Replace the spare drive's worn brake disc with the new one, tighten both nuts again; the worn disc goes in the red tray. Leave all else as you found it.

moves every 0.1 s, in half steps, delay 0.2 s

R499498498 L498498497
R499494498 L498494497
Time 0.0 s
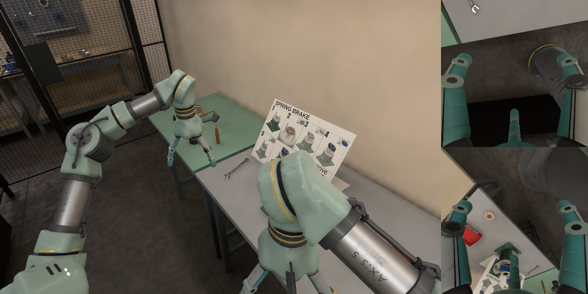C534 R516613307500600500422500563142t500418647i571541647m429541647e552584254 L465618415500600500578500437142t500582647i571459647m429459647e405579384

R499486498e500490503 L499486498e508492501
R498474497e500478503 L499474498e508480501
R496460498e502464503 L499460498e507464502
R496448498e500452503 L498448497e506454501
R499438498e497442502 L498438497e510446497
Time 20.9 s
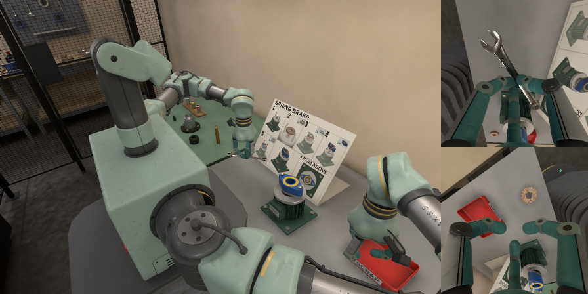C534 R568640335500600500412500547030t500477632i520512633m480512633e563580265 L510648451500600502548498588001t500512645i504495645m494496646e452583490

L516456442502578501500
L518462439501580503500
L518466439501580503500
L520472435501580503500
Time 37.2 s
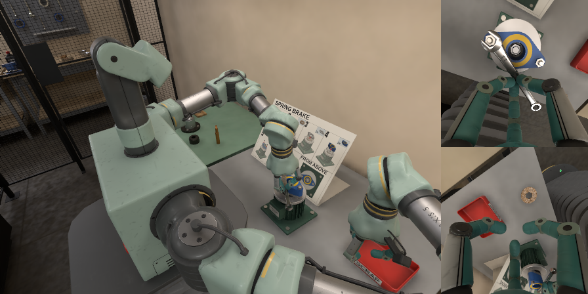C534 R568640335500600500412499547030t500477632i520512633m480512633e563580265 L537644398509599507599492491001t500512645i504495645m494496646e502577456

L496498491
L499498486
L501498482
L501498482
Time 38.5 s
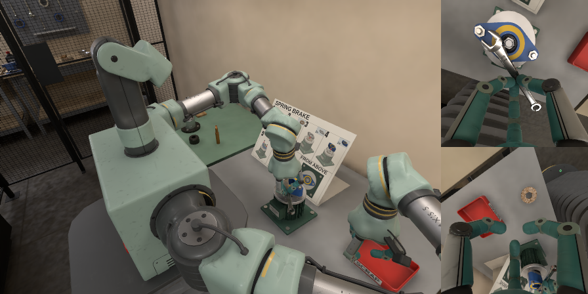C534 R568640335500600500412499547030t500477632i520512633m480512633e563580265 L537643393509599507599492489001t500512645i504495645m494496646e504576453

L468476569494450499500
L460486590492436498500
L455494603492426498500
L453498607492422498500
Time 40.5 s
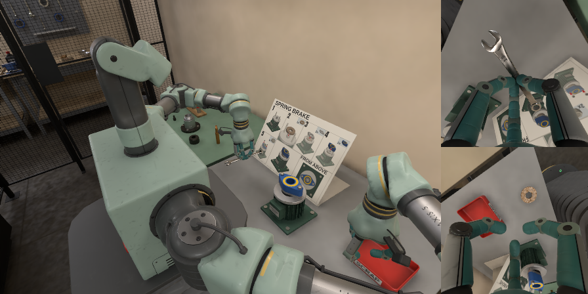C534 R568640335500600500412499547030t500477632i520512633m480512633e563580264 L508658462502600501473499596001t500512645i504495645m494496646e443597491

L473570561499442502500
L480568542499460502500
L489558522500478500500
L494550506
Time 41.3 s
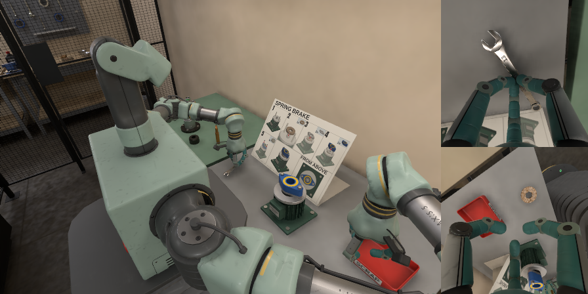C534 R568640335500600500412500547030t500477632i520512633m480512633e563580265 L501681477500600500428500570001t500512645i504495645m494496646e433609490

hold
hold
hold
hold
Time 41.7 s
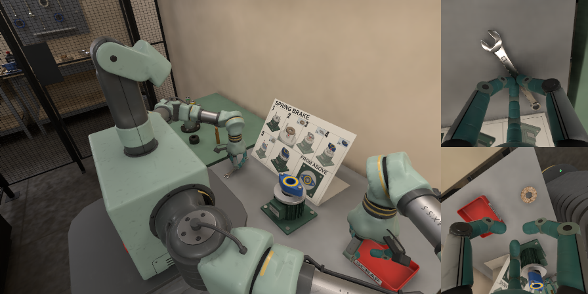C534 R568640335500600500412500547030t500477632i520512633m480512633e563580265 L501683477500600500428500570001t500512645i504495645m494496646e433610490

hold
L499498497
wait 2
L498500499
L498502499
L498506499
L498508499
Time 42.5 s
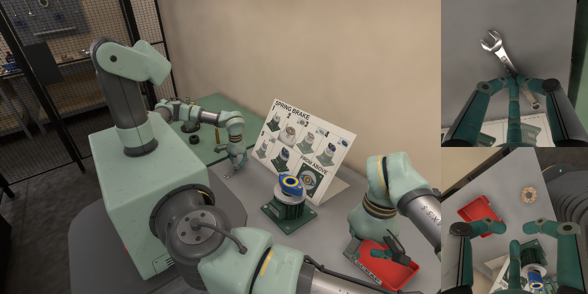C534 R568640335500600500412500547030t500477632i520512633m480512633e563580265 L501683477500600500428500570001t500512645i504495645m494496646e433610490

L498510499
L498496499
hold
hold
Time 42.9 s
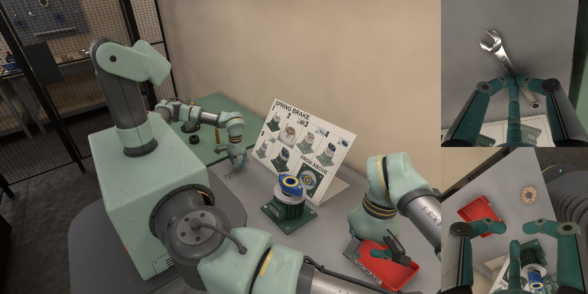C534 R568639335500600500412500547030t500477632i520512633m480512633e563580265 L501684477500600500428500570001t500512645i504495645m494496646e433610489

hold
hold
hold
R494496510500504500500
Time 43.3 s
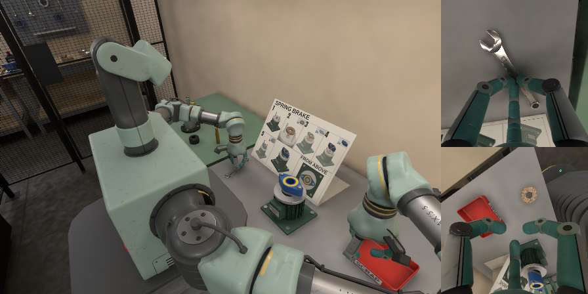C534 R568640335500600500412500547030t500477632i520512633m480512633e563580265 L501684477500600500428500570001t500512645i504495645m494496646e433610489

R488498528500508500500 Lt500483490i481514483m521513482
R477498558500516500500 L498492499t500499498i500503496m502502495
R467498587500524500500 L500482500t500503501i508498501m494497500
R459496613500532500500 L498458499t500512501i517492502m485491501
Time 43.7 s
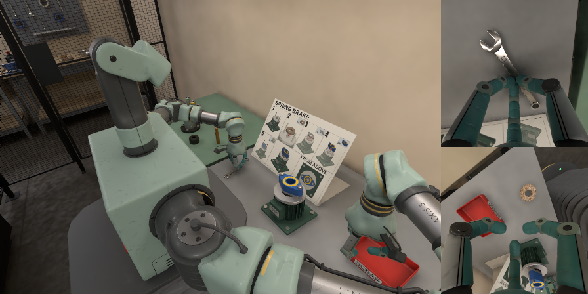C534 R567640339500600500414500551030t500477632i520512633m480512633e565581268 L501684477500600500428500570002t500513645i504495645m494496645e433610489

R455494627500536500500 L498434499500506500500t500507502i510495503m491495503
R451494634500538500500 L492418493500532500500t500512501i513493502m487493502
R448494634500538500500 L489412487500560500500t500503501i505498501m495498501
R448496634500538500500 L485420479500584500500t500510500i511494500m490494500
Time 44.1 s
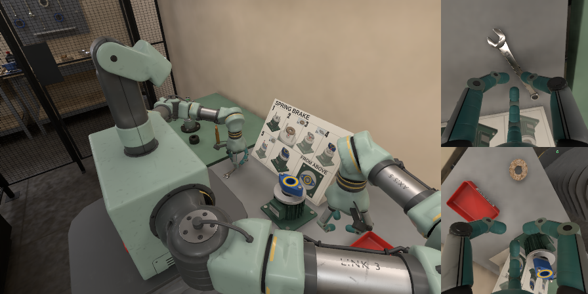C534 R561639356500600500424500564030t500477632i520512633m480512633e571582283 L501677477500600500430500571024t500521647i516490646m483490646e433608490

R451494634503540499500 L484430476500594500500t500502500i503498500m497498500
R451496634503540499500 L484442476500598500500t500509500i509495500m491495500
R451496634503540499500 L486448477500600500500t500502500i503498500m497498500
R451496634500538500500 L486448477500600500500t500509500i509495500m491495500
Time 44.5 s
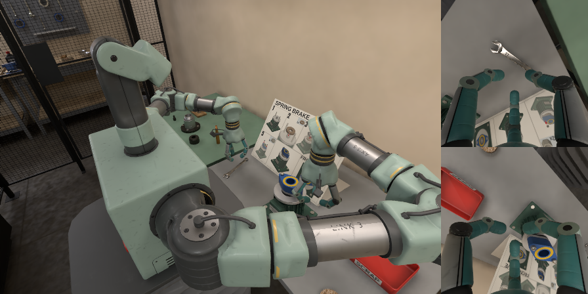C534 R553639379500600500440500580030t500477632i520512633m480512633e574584309 L499664474500600500469500595041t500529647i524486647m476486647e431599492

R452494632500538500500 L484448476500600500500t500502500i502499500m498499500
R453494626500536500500 L485448475502600501500t500508500i507496500m493496500
R459496613503532499500 L485450475502600501500t500502500i502499500m498499500
R467502583503524499500 L485450475502598501500t500508500i507496500m493496500
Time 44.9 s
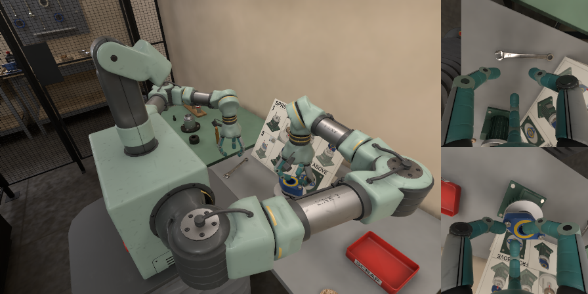C534 R545638402499600499459500591030t500477632i520512633m480512633e570586334 L497656471501600500526500597055t500535647i531482647m469483647e430593493

R478506552503516499500 L485450475500598500500t500502500i502499500m498498500
R488506523 L485448475500598500500t500507500i506496500m494496500
R496502507 L485448475500598500500t500502500i503498500m498498500
Re499502506 L486452477500594500500t500506500i506496500m494497500e500462500
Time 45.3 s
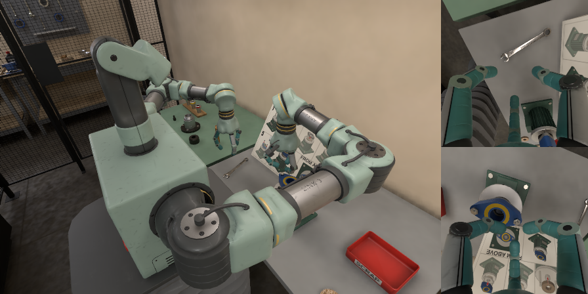C534 R540639416500600500472500596030t500477632i520512633m480512633e564587349 L494648468501600500574499567066t500541647i535480647m465480647e429588493

L488456481500586500500t500503500i503499500m497499500
L490466485500566500500t500505500i504498500m496498500
L493476489500546500500
L495486492501524503500
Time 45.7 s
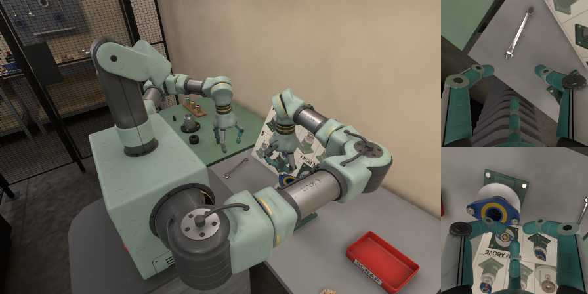C534 R540639417500600500473500596030t500477632i520512633m480512633e563587351 L492641464501600500598499520077t500546647i540477647m460477647e428582493

hold
hold
R499498497500502500500 L500496496500500500500
hold
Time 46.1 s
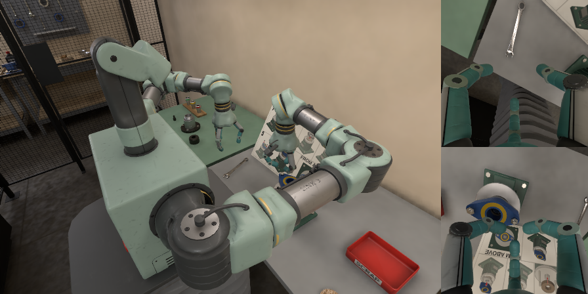C534 R540639417500600500473500596030t500477632i520512633m480512633e563587351 L492639464500600500600500505081t500549647i542476647m458476647e428579493

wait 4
R500496496 L499498495
hold
hold
hold
R499506495500504500500t500501500i499499500m501499500
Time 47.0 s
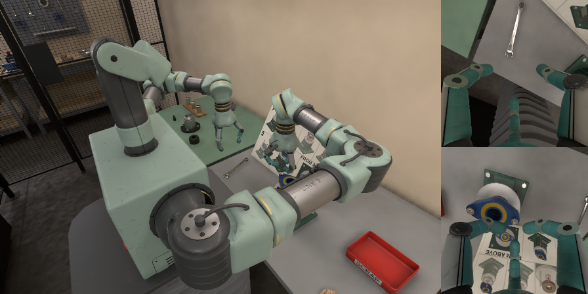C534 R540639417500600500474500596030t500477632i520512633m480512633e563587351 L492639463500600500600500505081t500549647i542476647m458476647e428579493

R497516493500510500500
R495528492501518498500t500503499i496497498m504497498
R494534494501520498500t500499500i500499500m500499500
R496534495t500501500 L499496497
R498528496500508500500i501501501m499501501
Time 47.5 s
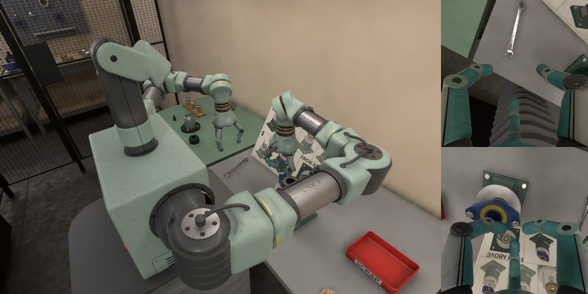C534 R540642417500600500478500598027t500478632i518511632m482511632e564589350 L492639463500600500600500505081t500549647i542476647m458476647e428580493

R499516497
hold
hold
hold
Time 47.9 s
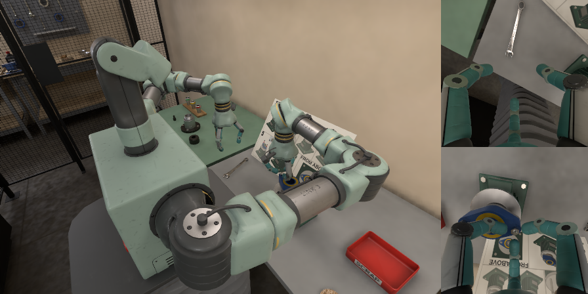C534 R539647416500600500485500599026t500479632i518511633m482511633e563593350 L492638463500600500600500505081t500549647i542476647m458476647e428579493

hold
R499500497
R499504497
R499508497
R498510496
hold
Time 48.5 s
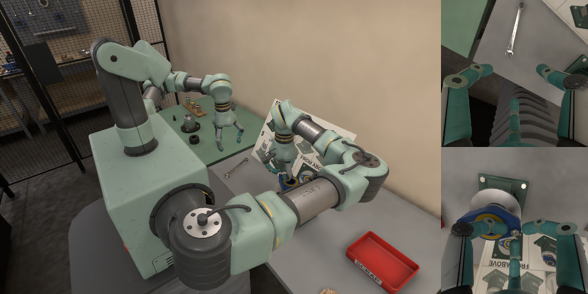C534 R539648416500600500485500599026t500479632i518511633m482511633e563594350 L492638463500600500600500505081t500549647i542476647m458476647e428579493

R499498497
R499496497t500499501
hold
Rt500499501
Rt500499501
hold
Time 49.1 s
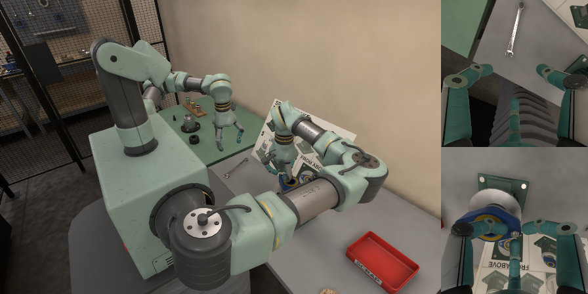C534 R539648416500600500485500599026t500479632i518511633m482511633e563594350 L492638463500600500600500505081t500549647i542476647m458476647e428579493

Rt500500501i499499500m501499500
Rt500505501i496497500m504497500
Rt500505500
Ri496497500m505497500
R499498497t500504500i495498500m505498500
Ri495498500m501500500
Rt500504500i500500499m500500499
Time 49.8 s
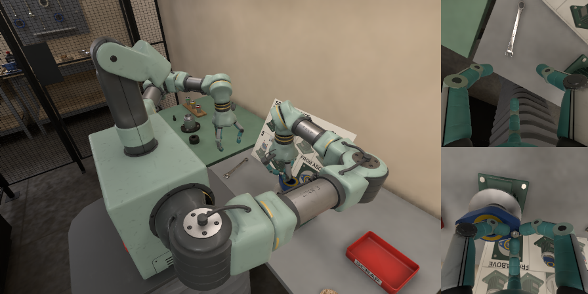C534 R539648416500600500485500599018t500483633i515508633m485508633e563594350 L492638463500600500600500505081t500549647i542476647m458476647e428579493

Rt500502500
Rt500502498i495497496m506496496
Rt500504496i490495494m510494494
Rt500503497i491495495
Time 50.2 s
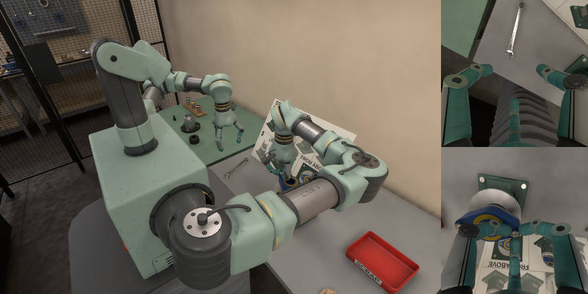C534 R539648416500600500485500599015t500487633i514508633m485509633e563594350 L492638463500600500600500505081t500549647i542476647m458476647e428579493

R498496496500490500500t500503498
R498496496500448500500t500504498i492496496m510494494
R500496496500400500500t500505497i491496494
R500498496500364500500t500503498i494496496m506498497
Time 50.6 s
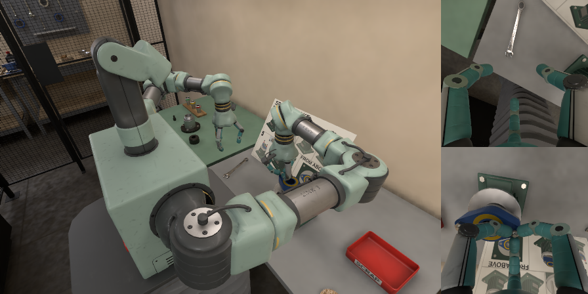C534 R539648416500600500482500598010t500487631i512506632m489506631e563594350 L492638463500600500600500505081t500549647i542476647m458476647e428579493

R500498496500350500500
R499498497500346500500t500503498i494494495m508498495
R499498497500346500500t500504498i493494495m508497495
R500500496500346500500t500503499i494494496m507498496
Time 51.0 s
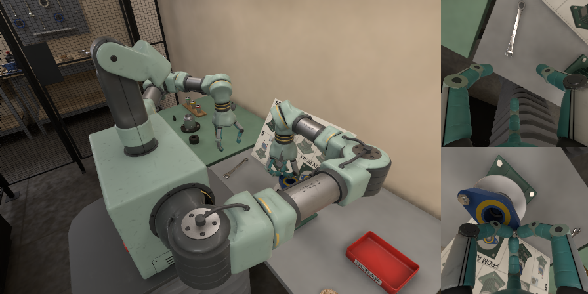C534 R539648416500600500427500569008t500488631i510507631m489505631e564588350 L492638463500600500600500505081t500549647i542476647m458476647e428579493

R500500496500346500500
R500500496500344500500t500504498i493494494m508497495
R500500496500344500500i493493494
R500500496500346500500
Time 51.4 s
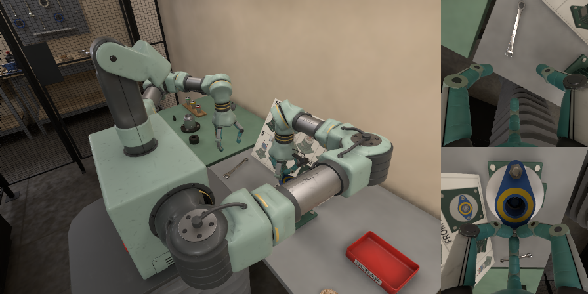C534 R539648417500600500403500476008t500488631i510507631m489505631e563580351 L492638463500600500600500505081t500549647i542476647m458476647e428579493

R500500496500346500500
R500500496500346500500
R500500496500346500500
R500500496500346500500
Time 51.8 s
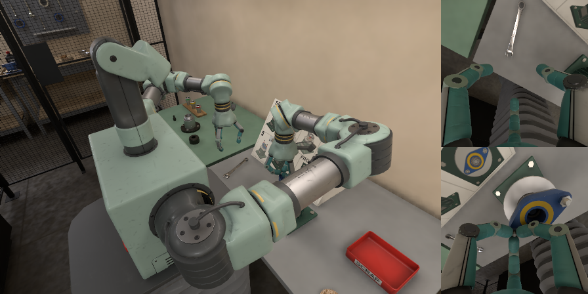C534 R539648416500600500448500414008t500488631i510506631m489505631e563576351 L492638463500600500600500505081t500549647i542476647m458476647e428579493

R500500496500346500500
R499500497500346500500
R499500497500346500500
R499500497500346500500
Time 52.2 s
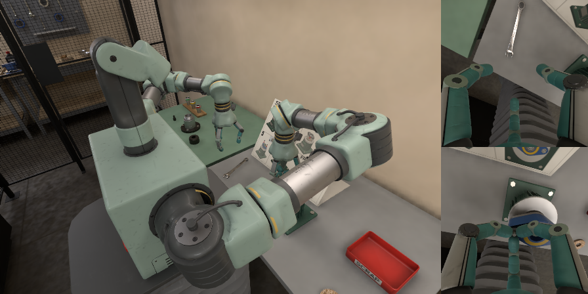C534 R539648416500600500544500410008t500488631i510506631m489505631e561570352 L492638463500600500600500505081t500549647i542476647m458476647e428579493

R499500497500344500500
R499500497500344500500i494493494
R499500495500344500500
R499500495500346500500
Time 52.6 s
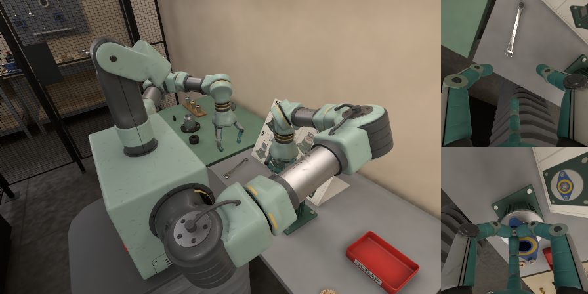C534 R539648416500600500594500467008t500488631i510506631m489505631e561567353 L492638463500600500600500505081t500549647i542476647m458476647e428579493

R499500495500368500500t500503499i495495496m506498497
R499500495500454500500t500501500i498499499m502499499e501508503
R499500495500548500500t500499500i501501500m499500500
R499500495500620500500t500497500i502501500m498501500
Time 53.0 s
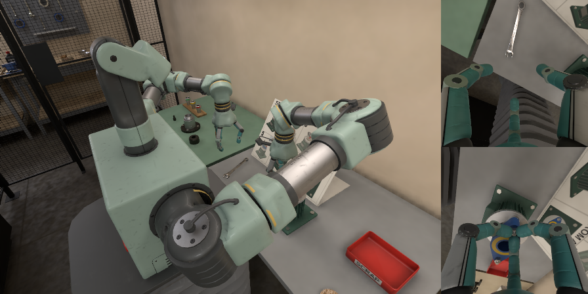C534 R539648417500600500586500551008t500488631i511506631m489505631e560564353 L492638463500600500600500505081t500549647i542476647m458476647e428579493

R498500496500648500500t500496500i503502500m496502500
R499500497502656501500i503502500m496502500
R499500497502656501500t500498500i502502500
R499498497502656501500i502502500
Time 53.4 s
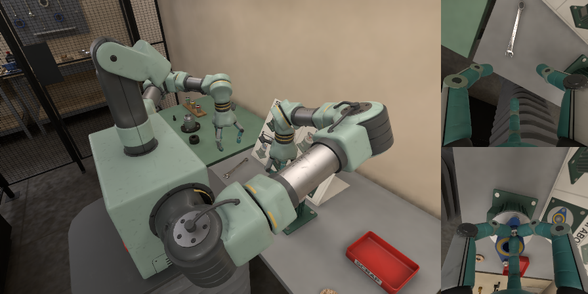C534 R539648416500600500600500500013t500485631i513507631m487506631e561567352 L492638463500600500600500505081t500549647i542476647m458476647e428579493

R499496497500654500500t500498501i502501501m499501501
R498498496500654500500i501501501m499502501
R498498496500654500500i501501501
R498498496500654500500m499501501
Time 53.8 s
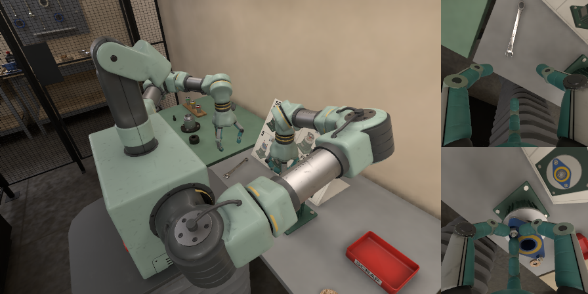C534 R539648416500600500571500429018t500483631i515508632m485507631e562570352 L492638463500600500600500505081t500549647i542476647m458476647e428579493

R499496497500654500500e505534499
R499498497500654500500
R499498497500656500500
R499498497500654500500
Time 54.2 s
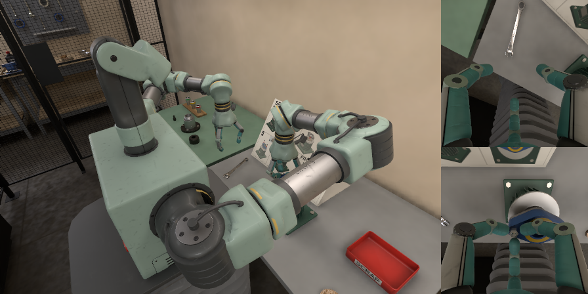C534 R539648416500600500490500400020t500482632i516509632m484509632e562573351 L492638463500600500600500505081t500549647i542476647m458476647e428579493

R499498497500654500500
R498498496500654500500
R498498496500654500500
R498498496500654500500
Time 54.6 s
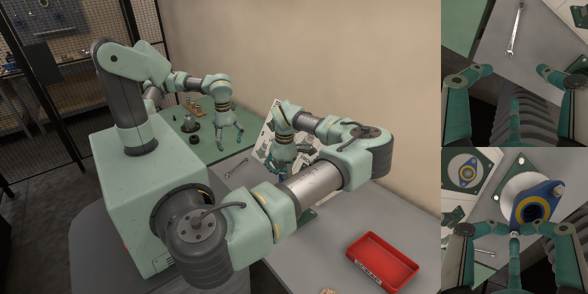C534 R539648416500600500411500455020t500482632i516509632m484509633e564580350 L492638463500600500600500505081t500549647i542476647m458476647e428579493

R499496497500654500500
R499498497500654500500
R499498497500654500500t500505500i496498500m504498500
R499498497500654500500
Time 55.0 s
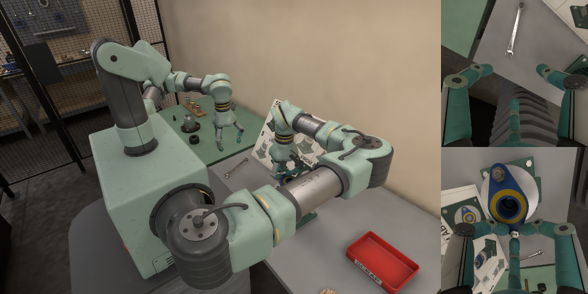C534 R539648416500600500405500530020t500482632i516509632m484509633e564584350 L492638463500600500600500505081t500549647i542476647m458476647e428579493

R499498497500644500500i496497500m504498500
R499498497501600498500t500504500i496497500m504497500
R499498497501554498500t500504501i500499500m504497500
Rt500501501i500501500m500500499
